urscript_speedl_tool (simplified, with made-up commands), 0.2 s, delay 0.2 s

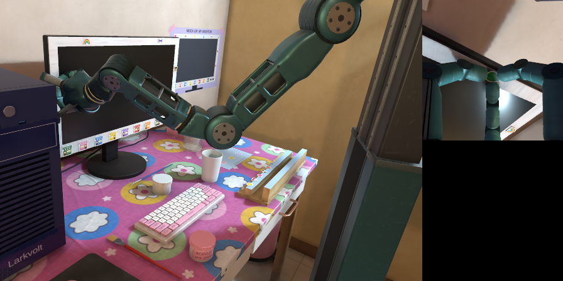R -384 205 823, -85 -2 53, 1 -100 -1, 15, tips 0 -16 136, 14 8 137, -13 8 136. Base. Camera 548, 4 36 93, 99 -11 0

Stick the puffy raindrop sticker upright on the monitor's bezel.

speedl(in_tool([0.001, 0.001, -0.016, 0.00, 0.00, 0.00]), a=5)
rq_move(221)
set_thumb([0.000, -0.016, 0.001])
set_index([0.010, 0.003, 0.000])
set_middle([-0.017, 0.005, -0.003])
set_base([0.000, 0.000, 0.00])
